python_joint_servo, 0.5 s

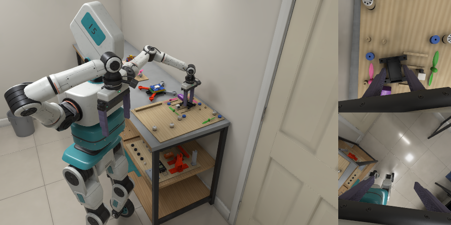R joints 155 42 -113 106 -39 102 -121, 318 -194 403, 0 0 -100, 0 -100 0, 128. L joints 54 102 -78 79 -78 69 -39, 266 680 35, 0 0 -100, -26 -97 0, 56. Torso joints 395. Base. Camera 881 -875 1020, -37 75 -54, 89 46 3
right.servo_j([2.712, 0.740, -1.969, 1.848, -0.687, 1.775, -2.111])
right.gripper.move(0.128)
left.servo_j([0.939, 1.774, -1.353, 1.382, -1.364, 1.206, -0.676])
left.gripper.move(0.056)
torso.move(0.395)
base.move(0.000, 0.000, 0.000)

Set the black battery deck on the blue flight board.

left.servo_j([0.938, 1.782, -1.357, 1.392, -1.364, 1.193, -0.680])
left.gripper.move(0.020)
